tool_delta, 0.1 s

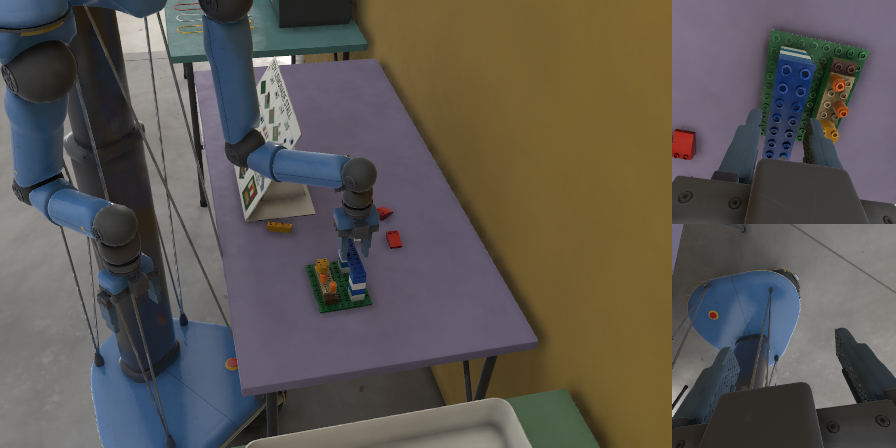R -361 1041 939, 0 100 0, -62 0 -79, 94. L 87 1097 1192, 1 100 0, -97 1 -25, 42. Base. Camera 1969, 3 65 76, 100 -4 0

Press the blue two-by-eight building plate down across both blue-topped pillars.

R500500500 L520500495500500500460 B500500500
